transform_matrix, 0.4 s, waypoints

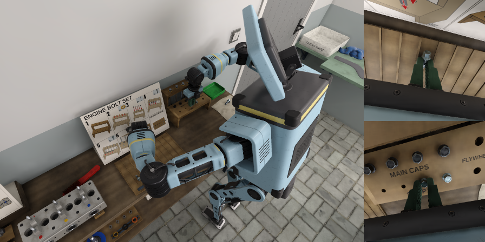R 456 29 112, 0 0 -100, -11 -99 0, 13. L 434 424 24, 0 -1 -100, -10 -99 1, 6. Base. Camera -86 753 1002, 42 -50 -76, -71 -70 7
right matrix: 0.994 -0.111 0.000 0.456 -0.111 -0.994 -0.002 0.029 0.000 0.002 -1.000 0.112; gripper: 0.013
left matrix: 0.995 -0.103 0.003 0.434 -0.103 -0.995 -0.009 0.424 0.004 0.008 -1.000 0.024; gripper: 0.006
base: 0.000 0.000 0.000

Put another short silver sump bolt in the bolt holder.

right matrix: 0.995 -0.103 -0.009 0.456 -0.103 -0.995 0.002 0.031 -0.010 -0.001 -1.000 0.123; gripper: 0.024
left matrix: 0.983 -0.177 0.043 0.432 -0.174 -0.982 -0.067 0.404 0.054 0.058 -0.997 0.065; gripper: 0.000
